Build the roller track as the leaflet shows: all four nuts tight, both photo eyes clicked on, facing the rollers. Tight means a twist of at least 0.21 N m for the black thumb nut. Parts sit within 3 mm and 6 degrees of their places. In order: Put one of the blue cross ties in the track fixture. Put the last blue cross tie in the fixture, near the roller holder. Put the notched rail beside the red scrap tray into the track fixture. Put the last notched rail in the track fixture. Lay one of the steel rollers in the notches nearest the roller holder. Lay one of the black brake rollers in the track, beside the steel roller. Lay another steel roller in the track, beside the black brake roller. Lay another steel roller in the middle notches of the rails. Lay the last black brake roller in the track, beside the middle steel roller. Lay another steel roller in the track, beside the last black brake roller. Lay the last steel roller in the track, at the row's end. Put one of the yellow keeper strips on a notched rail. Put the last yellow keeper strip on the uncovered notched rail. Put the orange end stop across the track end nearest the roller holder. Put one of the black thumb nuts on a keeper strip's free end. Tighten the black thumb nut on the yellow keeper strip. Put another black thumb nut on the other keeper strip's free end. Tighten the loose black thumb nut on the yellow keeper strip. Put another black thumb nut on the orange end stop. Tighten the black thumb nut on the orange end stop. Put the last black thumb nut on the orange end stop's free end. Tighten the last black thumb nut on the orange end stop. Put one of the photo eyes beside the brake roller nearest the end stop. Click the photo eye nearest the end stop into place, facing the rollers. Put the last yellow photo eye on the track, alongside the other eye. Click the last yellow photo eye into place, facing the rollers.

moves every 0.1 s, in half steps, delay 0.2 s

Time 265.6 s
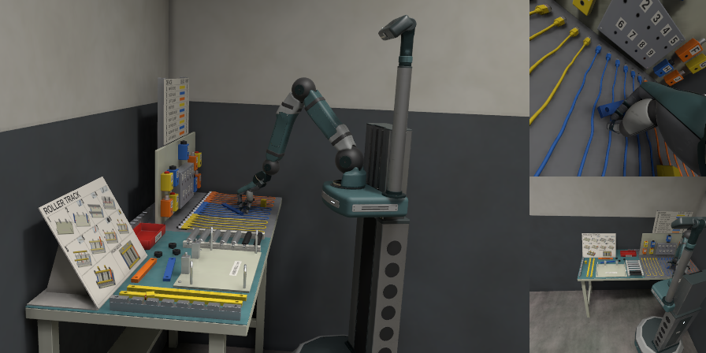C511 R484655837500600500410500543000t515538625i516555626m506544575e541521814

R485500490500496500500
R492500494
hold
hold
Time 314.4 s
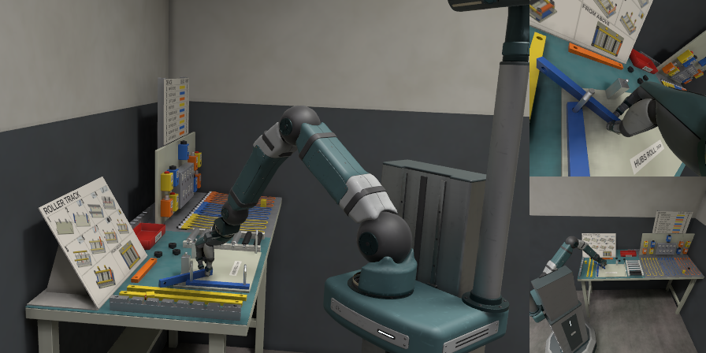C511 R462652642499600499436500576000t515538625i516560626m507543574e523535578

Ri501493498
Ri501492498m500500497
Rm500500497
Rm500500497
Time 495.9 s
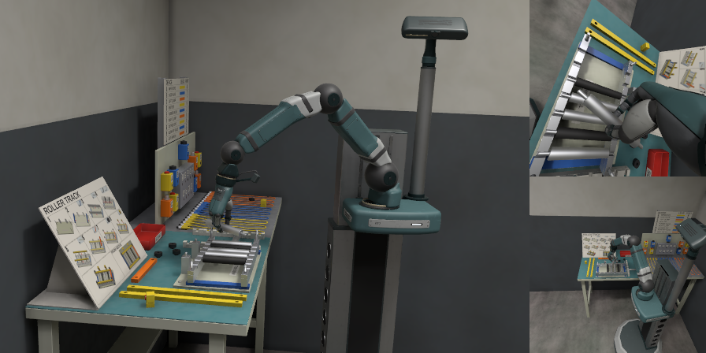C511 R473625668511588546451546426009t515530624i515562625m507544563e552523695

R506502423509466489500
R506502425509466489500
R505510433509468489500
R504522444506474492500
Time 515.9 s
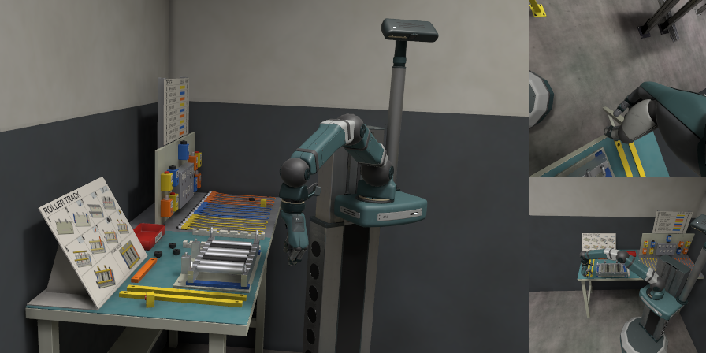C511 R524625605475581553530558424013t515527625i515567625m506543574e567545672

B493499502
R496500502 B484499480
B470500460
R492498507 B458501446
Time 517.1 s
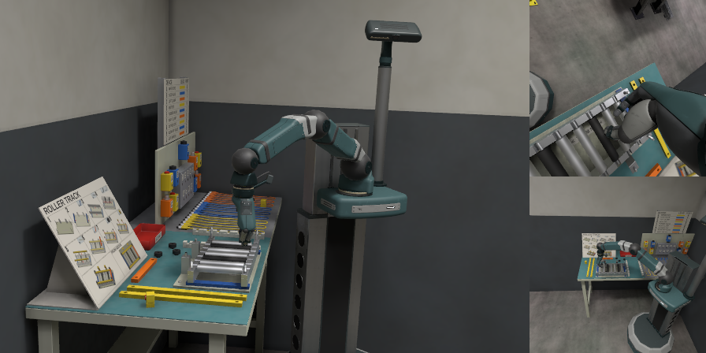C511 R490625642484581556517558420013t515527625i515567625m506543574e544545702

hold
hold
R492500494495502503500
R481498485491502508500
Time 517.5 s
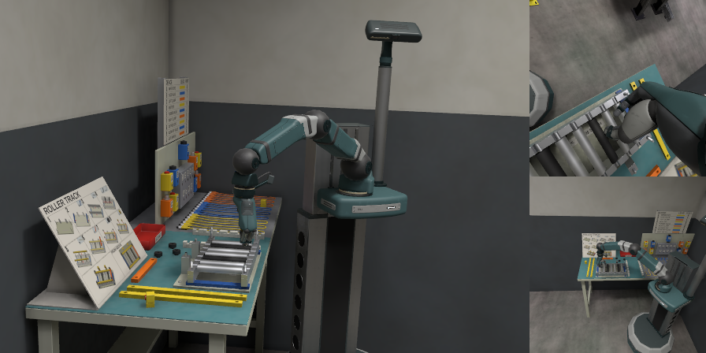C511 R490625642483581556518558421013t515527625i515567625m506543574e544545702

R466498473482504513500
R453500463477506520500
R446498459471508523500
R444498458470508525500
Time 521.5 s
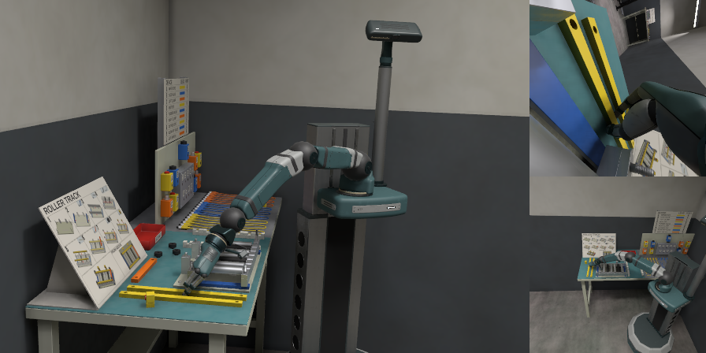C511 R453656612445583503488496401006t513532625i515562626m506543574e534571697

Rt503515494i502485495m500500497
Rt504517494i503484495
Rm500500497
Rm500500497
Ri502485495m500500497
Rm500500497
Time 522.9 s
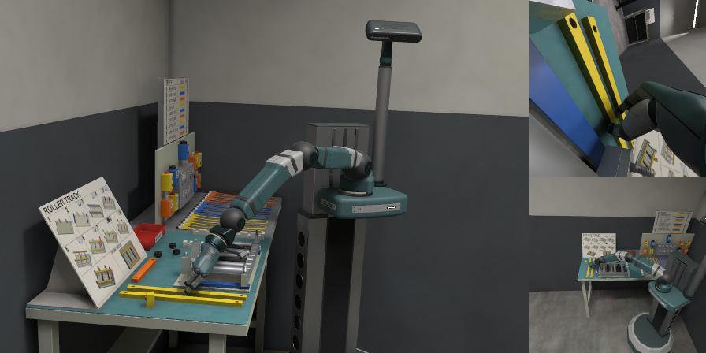C511 R453656611445583503488496401004t514533624i516560625m506544564e534571697

R503462500t503515496i501488496m500501499
R500432500t502513496i501489496
R500406500t502515496i502487496
R498396506t502516495i503486495
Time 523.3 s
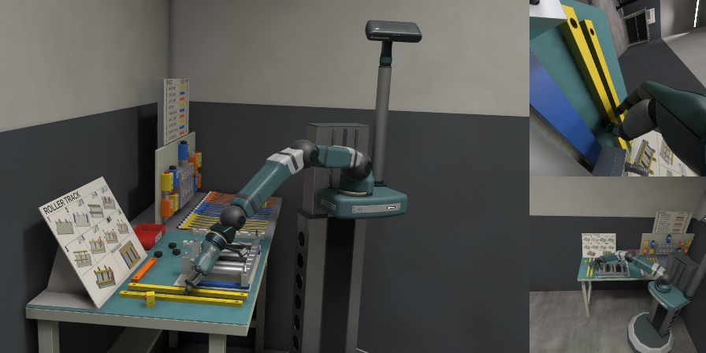C511 R453653611445583503488496401005t515533624i516560625m506545563e535569698

R496398517500502500500t501517495i502485495
R494416539501504498500
R492434561500506500500
R491456582500510500500
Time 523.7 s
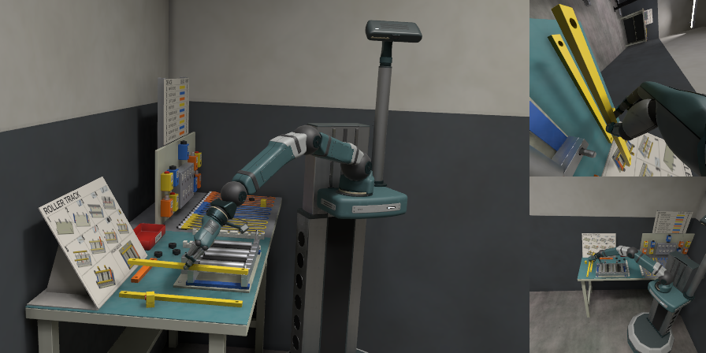C511 R453634613445583504488496401005t515533625i517561625m506545563e537556701

R487472600500512500500
R488482608501514498500
R486486614501514498500
R484486616501516498500
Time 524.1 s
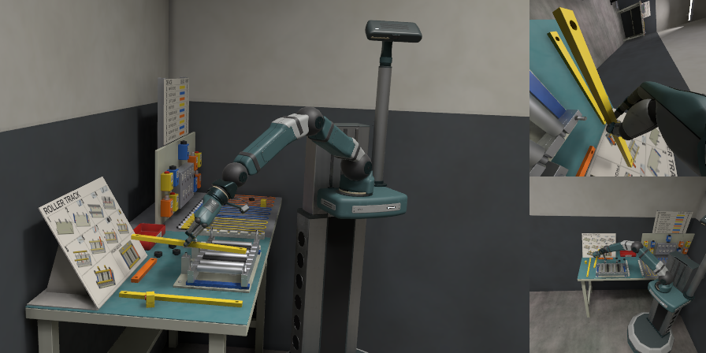C511 R451624628445583507482496402005t514534625i515561625m506545563e539541709

R483484617500516500500
R483484614500516500500
R483486614500516500500
R484486616501518498500
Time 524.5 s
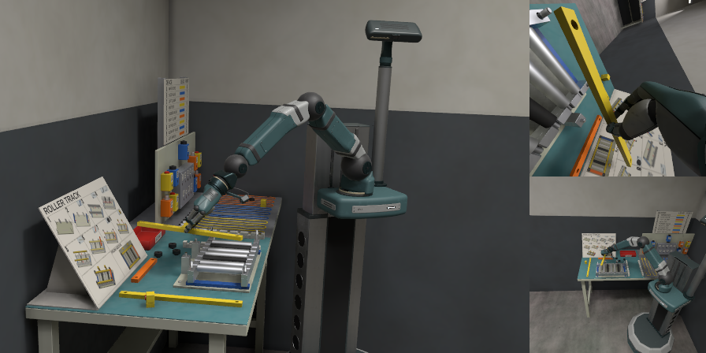C511 R448621651446583512472496404005t514534625i515561625m506545563e541530720

R483486617501518498500
R483486617501518498500
R483486617500518500500
R483486617500520500500
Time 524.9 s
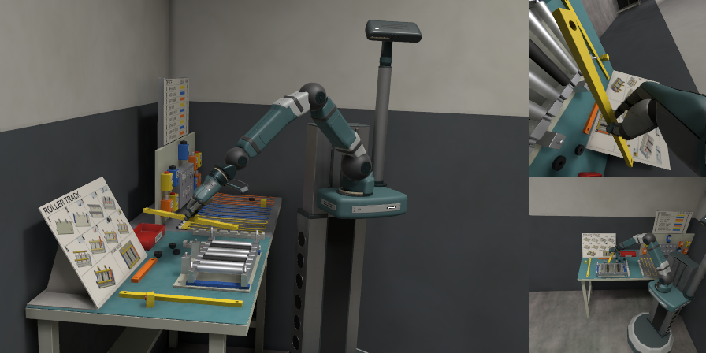C511 R446618674448583518461496408005t514534625i515561625m506545563e543523730

R483486614500520500500
R484488600500516500500
R489490578503512500500
R492492548501508498500
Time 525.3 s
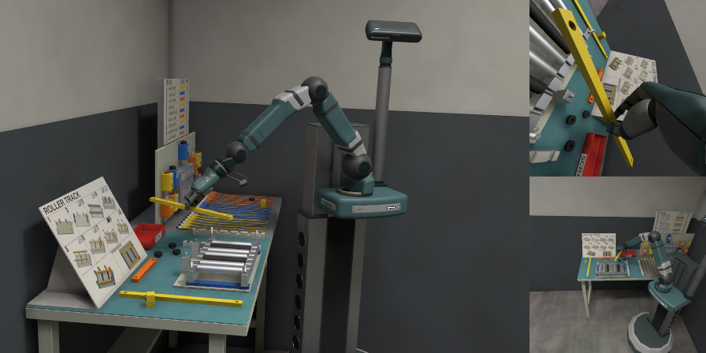C511 R443615697451583525449495414005t514534625i515561625m506545563e545518739

R496496525
hold
hold
hold
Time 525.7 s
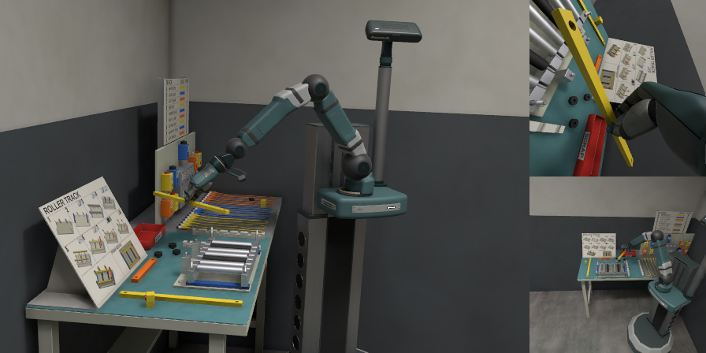C511 R441614708453584528443496418005t514534625i515561625m506545563e546517743

Rt501516494i503484494
hold
hold
hold
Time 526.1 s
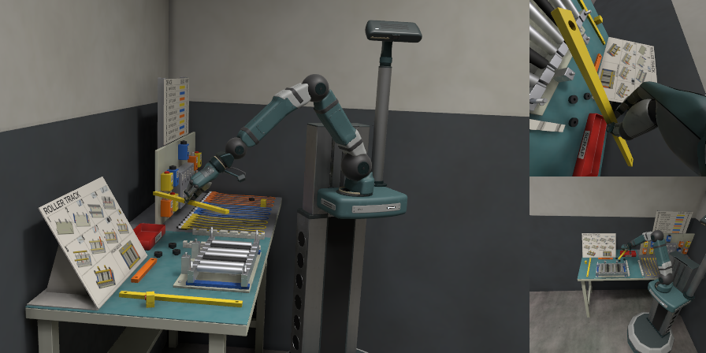C511 R441614708453584529443496418005t514534625i516561625m506545563e546517743

hold
B504500500
B512500502
B523500505
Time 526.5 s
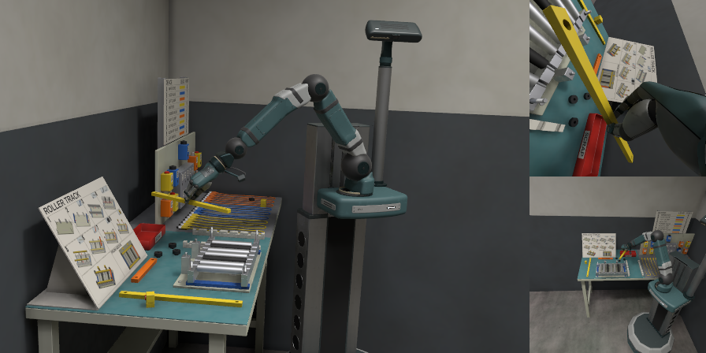C511 R441614708453584529443496418005t513533624i516560625m506545563e546517743

B532500510
B540501513
B548501515
B555501514
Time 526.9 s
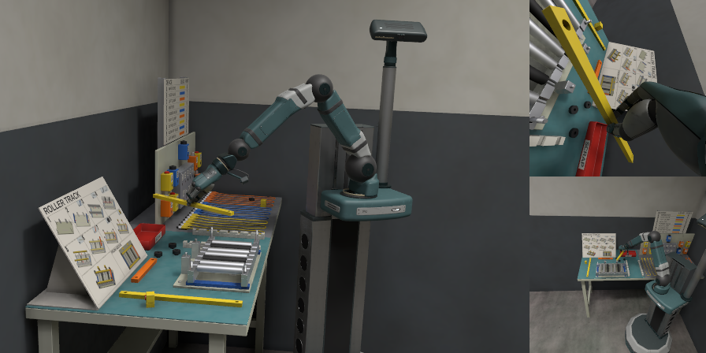C511 R445614698453584528443496418005t513533624i516560625m506545563e549517736

B562501514
B566502515
B571502516
B573502515
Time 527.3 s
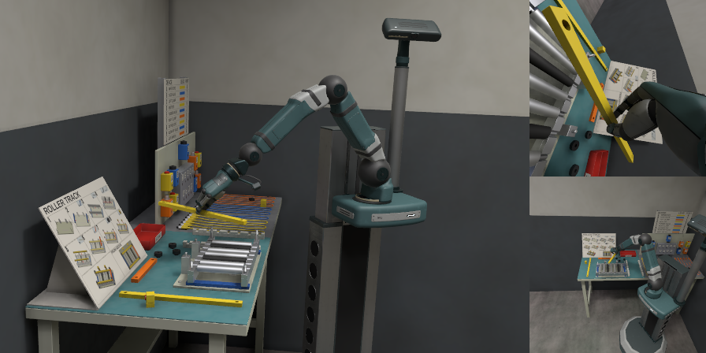C511 R456614672452584527446496416005t513533624i516560625m506545563e558517715

B574502514
B575502514
B574502513
B572501511
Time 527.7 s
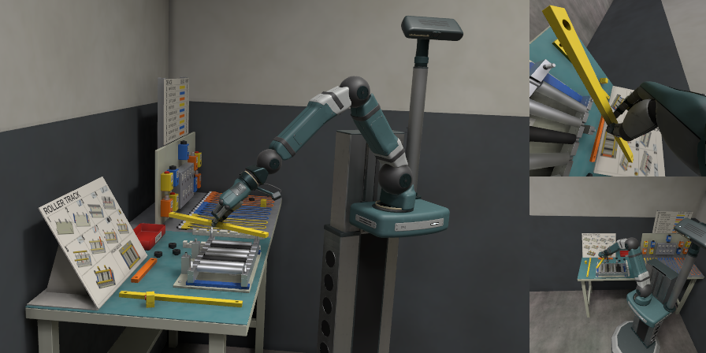C511 R472614639451584525450496413005t513533624i516560625m506545563e572517686

B568501511
B563501511
B557501511
B550501508
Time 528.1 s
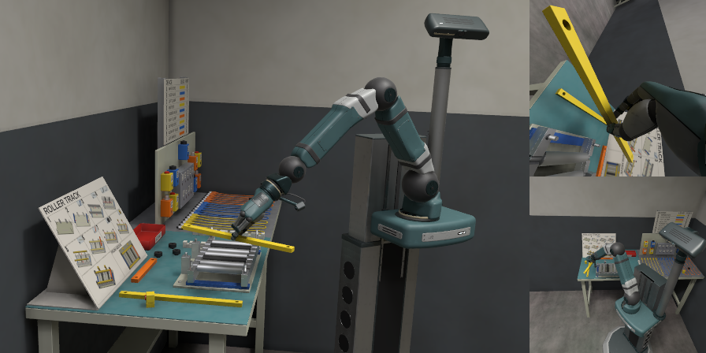C511 R488614608450584523454496412005t513533624i516560625m506545563e586517659

B542501507
Rt503516495 B533501505
B525500503
B515500501
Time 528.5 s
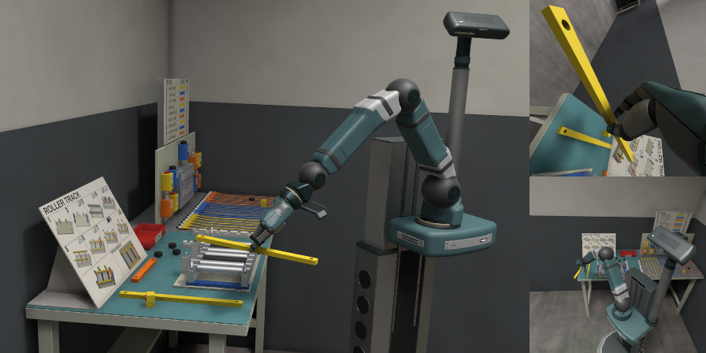C511 R500614587449583522456496410005t513533624i516560625m506545563e597517639

B507500500
B504500496
B508500488
B514500479
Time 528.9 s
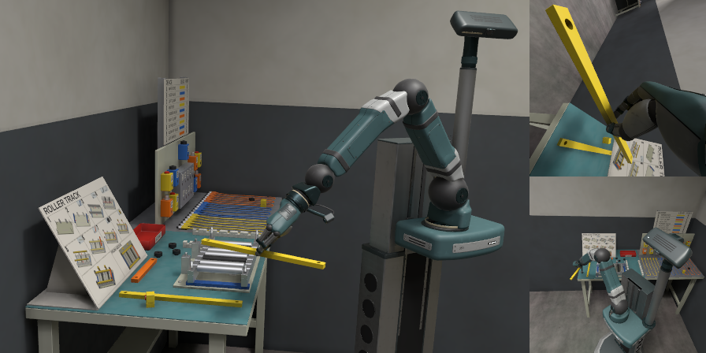C511 R503614582449584521456496410005t514533624i516560625m506545563e601517633

B521500469
R500500500 B526499460
B532499451
R499498502 B536498444
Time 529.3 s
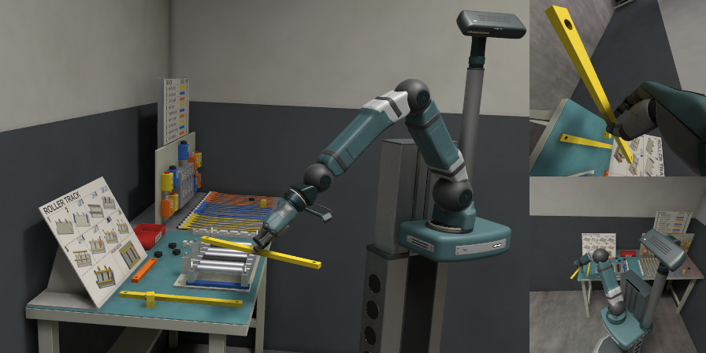C511 R501614585451584524451496413005t514533624i516560625m506545563e602517630

R500498500 B541498438
B546497430
R500500500500500500500 B549497426
B552496421
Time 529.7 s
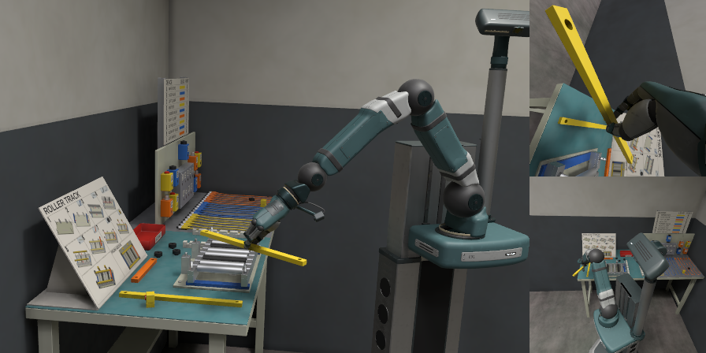C511 R495614595455584532437496422005t514533624i516560625m506545563e603517623

B555496418
B557496415
B558495413
B559495410
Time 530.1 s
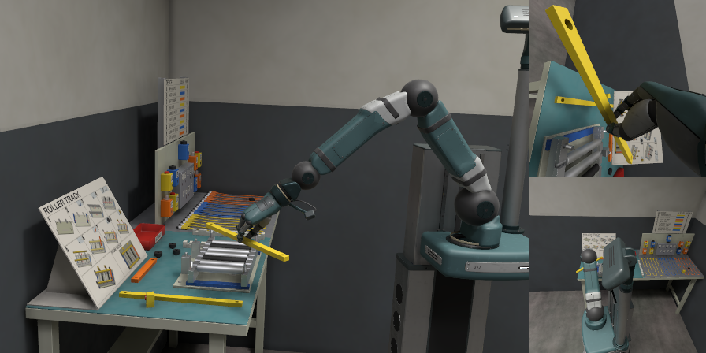C511 R491614608464584541421496439005t514533624i516560625m506545563e602517612

B559495412
B558495414
B557495415
B555495418
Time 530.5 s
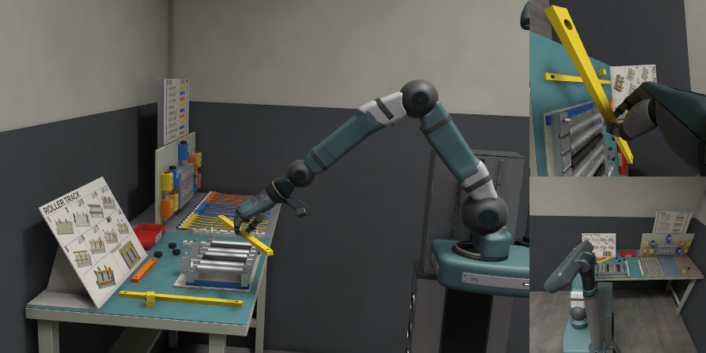C511 R490614624475583549408496460005t514533624i516560625m506545563e598517600

B553496422
B550496427
B546497433
B542497438
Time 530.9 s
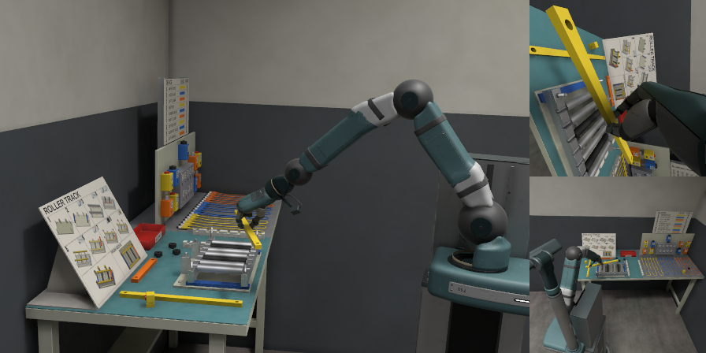C511 R492614638487583554402496482005t514533624i516560625m506545563e592517590

B537497445
B533498451
R500498500 B527498462
R501498498 B521499470
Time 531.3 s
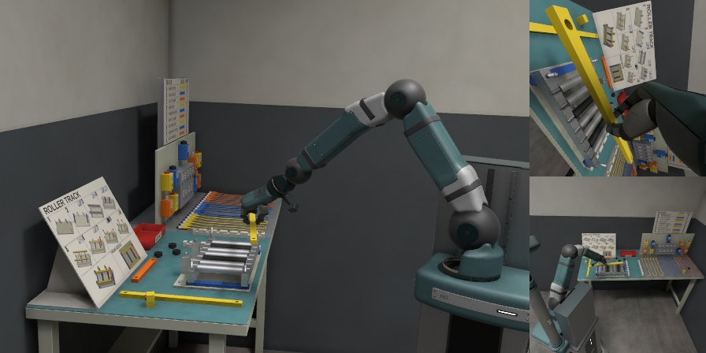C511 R497614649497583555400496500005t514533624i516560625m506545563e586517583

R501498498 B515499477
B510499485
R498498499
hold
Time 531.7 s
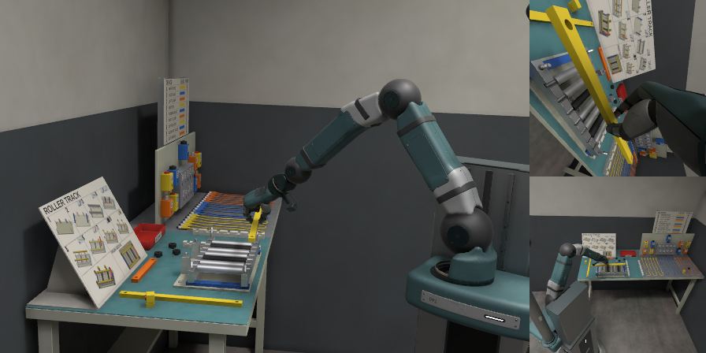C511 R499614653501584555400496508005t514533624i516560625m506545563e582517580

hold
hold
hold
R499500502 B500500500
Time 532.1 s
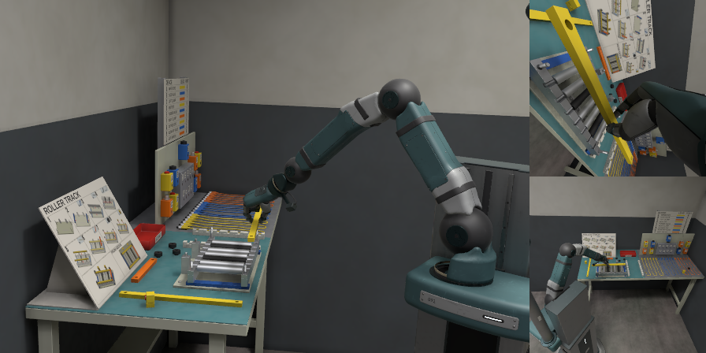C511 R499614653501584555400496508005t514533624i516560625m506545563e581517579

R496510512
R493524525500502497500
R488542537
R486554543500502497500
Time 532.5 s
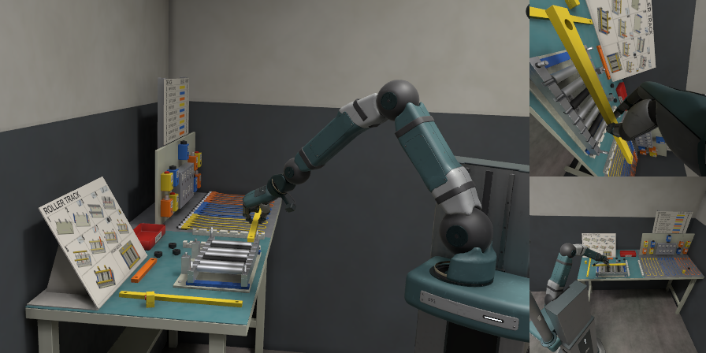C511 R498616654502584555400497509005t514533624i516560625m506545563e581517580

R490554528
R496544512
R500522500
hold
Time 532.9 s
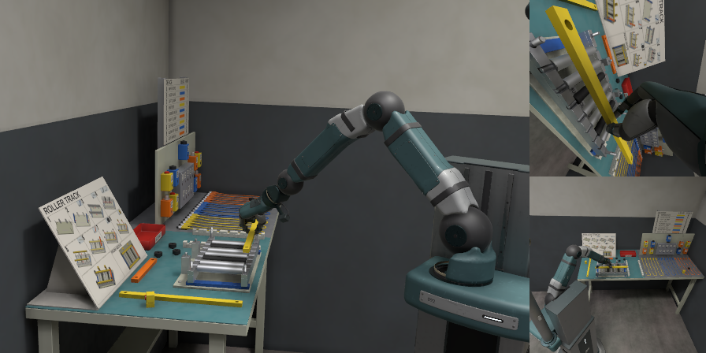C511 R496626661504584554401499510005t514533624i516560625m506545563e575524587

hold
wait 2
R500502500
R500508500
R500514500
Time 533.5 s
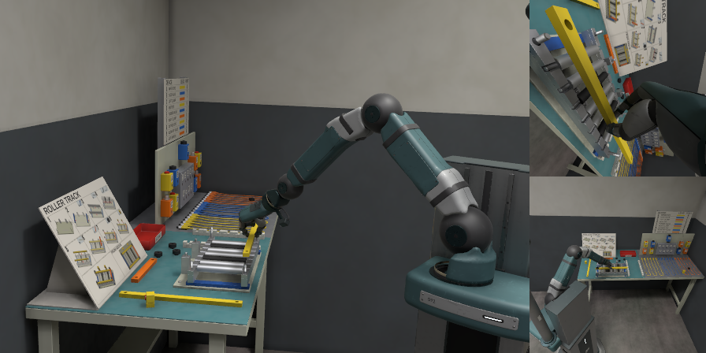C511 R496628661504584555401498510005t514533624i516560625m506545563e574526588

R501518498499502502500
R501516498
R501510498
R500504500
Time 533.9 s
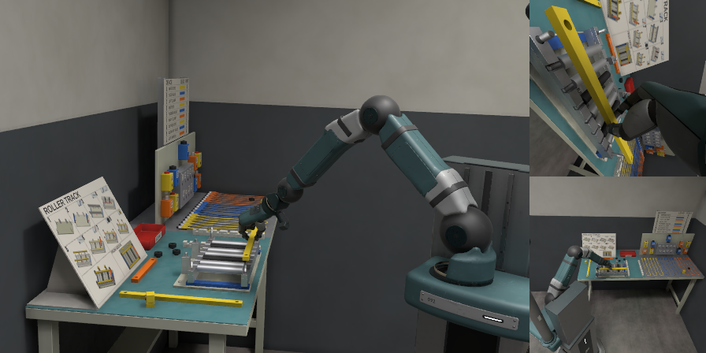C511 R496631661504584554401498511005t514533624i516560625m506545563e573527589

hold
hold
hold
R500502500
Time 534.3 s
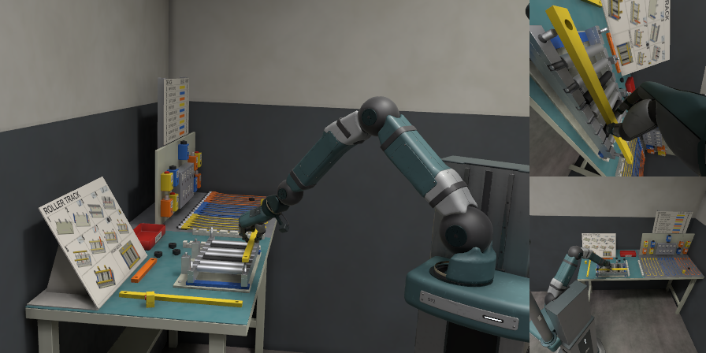C511 R496632661504584554401498511005t514533624i516560625m506545563e572528589

R500506500502500501500
R500508500
R501508498
R501508498
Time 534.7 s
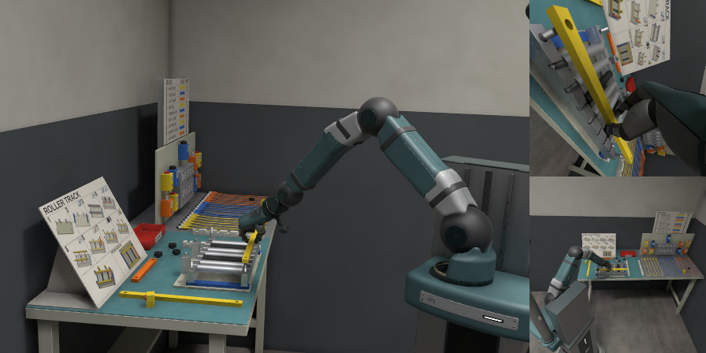C511 R496633661504584555401497511005t514533624i516560625m506545563e572528590

hold
R500502500
hold
hold
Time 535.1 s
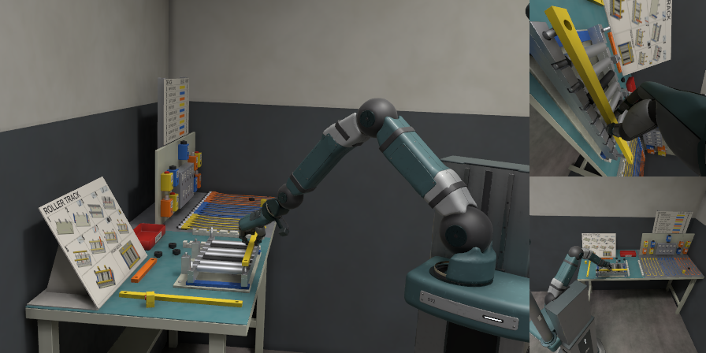C511 R496635661503584555401497511005t514533624i516560625m506545563e571529590

hold
R500496500
R500492500
R500496500
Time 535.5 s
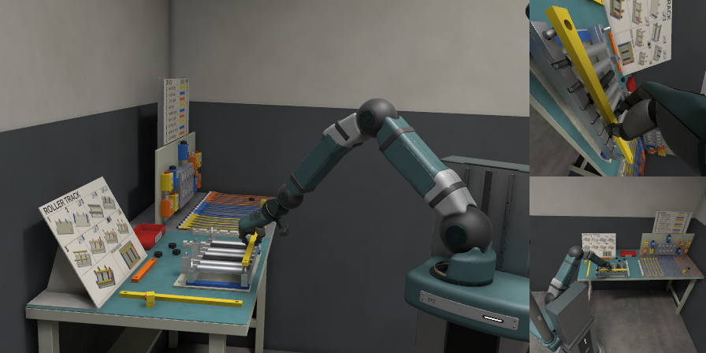C511 R496635661503584555401497511005t514533624i516560625m506545563e571529590

R501504498497502500500
R501512498
R500512500
R500508500
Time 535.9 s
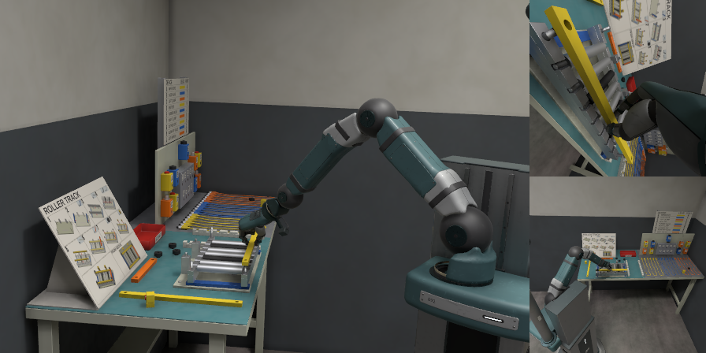C511 R496635661504584554401497511005t514533624i516560625m506545563e571529590

R500504500
hold
hold
hold
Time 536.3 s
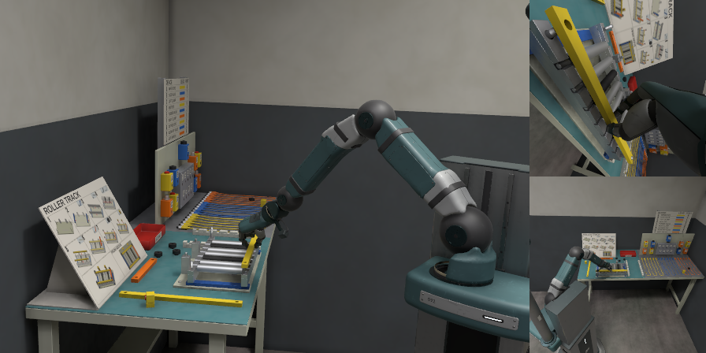C511 R496637661504584554401497512005t514533624i516560625m506545563e570530591

R498514499
R498528499503498500500
R500528500
R500516500
R501506498
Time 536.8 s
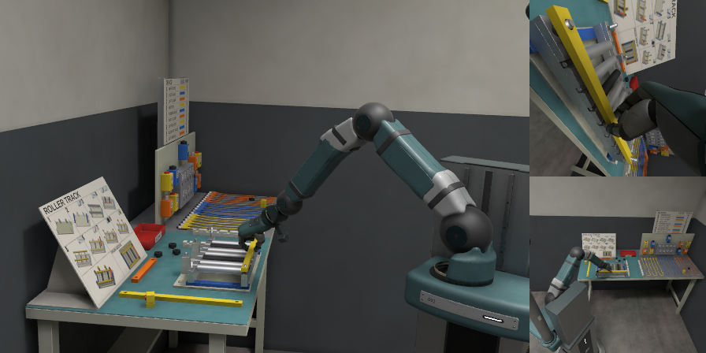C511 R495641661504584554401497511005t514533624i516560625m506545563e569532592

hold
hold
hold
hold
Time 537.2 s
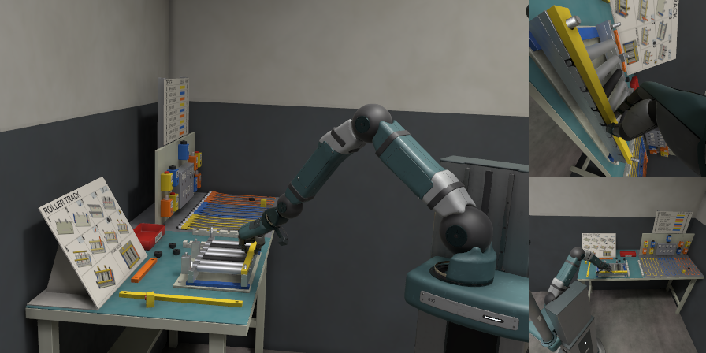C511 R496642661503584555401497511005t514533624i516560625m506545563e569533592

Rt501508498i501492498
Rt499500500i500499500
Rt500498500i500502500
R500504500t500497500i500504500
Rt501495499i500507500m500500502
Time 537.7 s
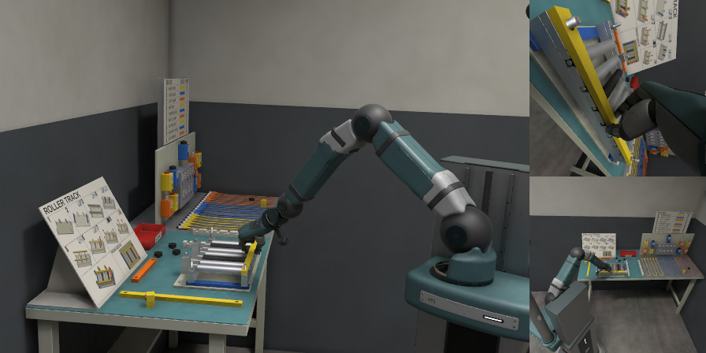C511 R496642661503584555401497511007t514531625i516561625m506545563e569533592

Ri500507500m500497504
Ri500507501m500500505
Rt501500500i500506500m500500504
Rm500502505
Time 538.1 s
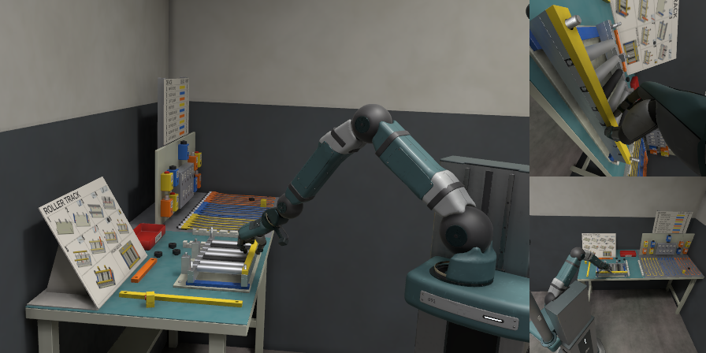C511 R496642661503584555401497511014t515526624i515566625m507543566e569533592

Ri499503500m500500506
R500498500
R500488500i500500501m500499503
R500472500i501498501
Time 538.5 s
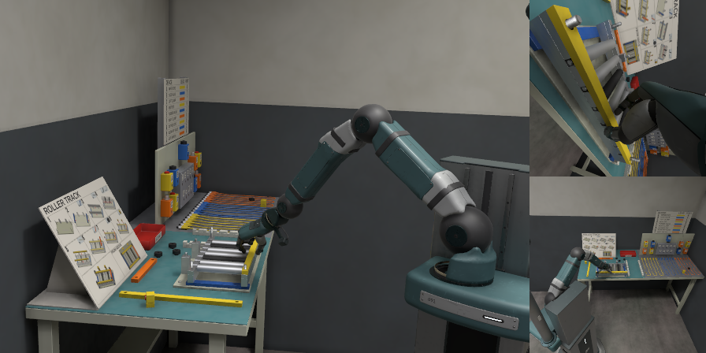C511 R496642661503584555401497511016t515527624i515571625m507544572e569533592

R500456500i501496500
R497442495i500496500
R489428488500498500500
R471436469500494500500
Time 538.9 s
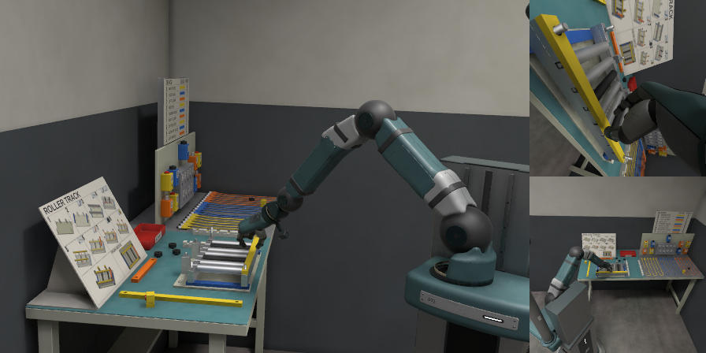C511 R496636661503584555401497511014t515527624i516569626m507543574e570530591

R448464443498488499500
R430490424498484499500
R421500416500482500500
R419502412499480502500
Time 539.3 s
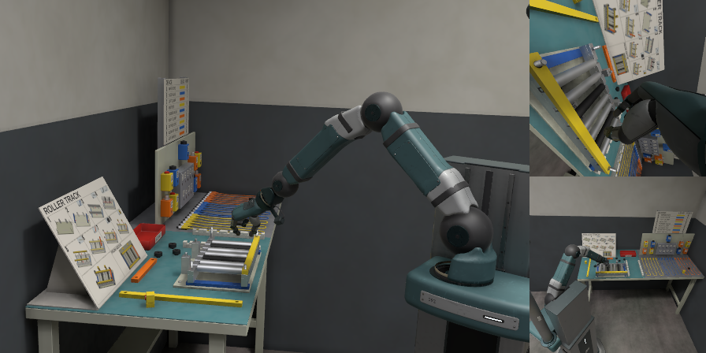C511 R488625653500584554400497504014t515527624i515567626m507543574e572525585

R420502411499480502500
R420500411499482502500
R420500411497482500500
R420500411498482499500
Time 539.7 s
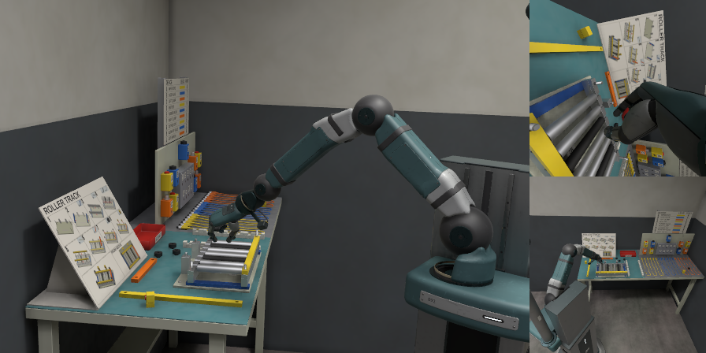C511 R472626636493584553400497491014t515527624i515567626m507543574e566527580

R418498411500482500500
R419500412499482502500
R420500411499484502500
R420500411499484502500
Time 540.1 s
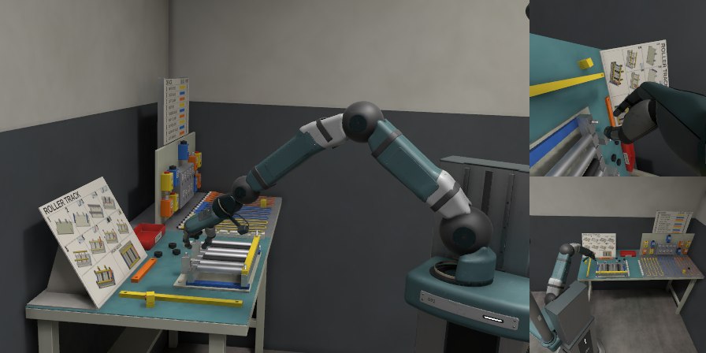C511 R456625618486585551402497479014t515527624i515567626m507543574e559530574

R420500411499484502500
R422500412499484502500
R422500412500484500500
R421498413500486500500
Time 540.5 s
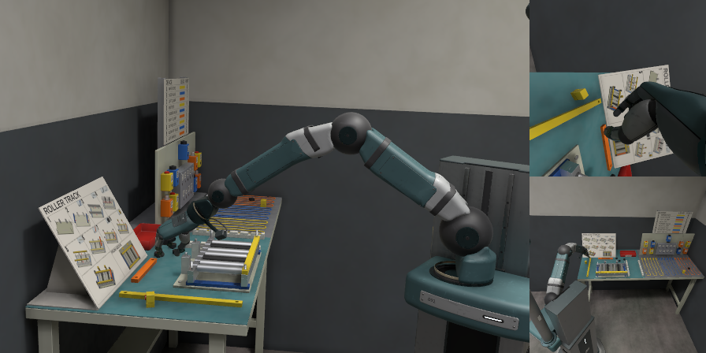C511 R439626601481585549405497468014t515527624i515567626m507543574e552537568

R421498413499486502500
R432500422499488502500
R451500440499492502500
R470500463499496502500
